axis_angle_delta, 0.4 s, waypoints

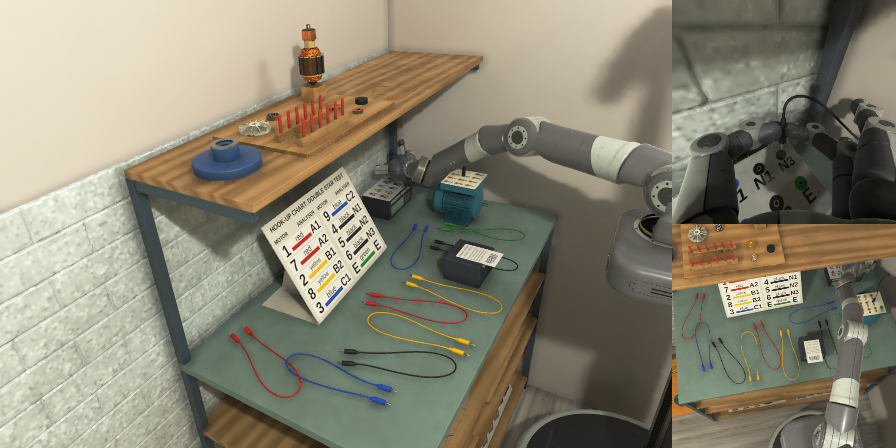R 954 -421 130, 77 -57 -28, -60 -80 -1, 2, tips 0 -15 157, 30 95 176, 0 11 160, -30 94 176. Base. Camera 160 1200 910, 47 -73 -49, -86 -51 -6

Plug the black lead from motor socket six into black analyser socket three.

position: -0.1 0.2 -1.4; gripper: 0.0; thumb: 0.0 1.6 -1.0; index: 0.0 0.0 0.0; middle: 0.0 -2.6 -1.8; ring: 0.0 0.0 0.0
base: 0.0 0.0 0.0
